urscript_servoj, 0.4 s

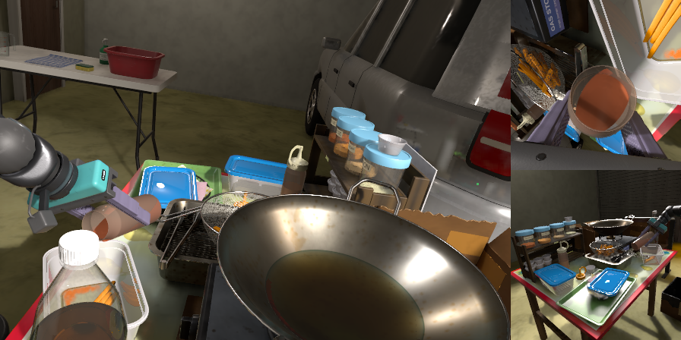R joints 29 85 51 46 -77 -126, 678 -133 162, 49 53 -69, -86 17 -48, 60. Torso joints 600. Camera 820 -769 565, 11 92 -38, 99 -5 16
servoj([0.5068, 1.4787, 0.051, 0.8090, -1.3361, -2.1948])
rq_move(135)
set_torso([0.600])

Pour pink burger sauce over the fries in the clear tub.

servoj([0.5331, 1.4440, 0.055, 0.9201, -1.3517, -2.2355])
rq_move(155)
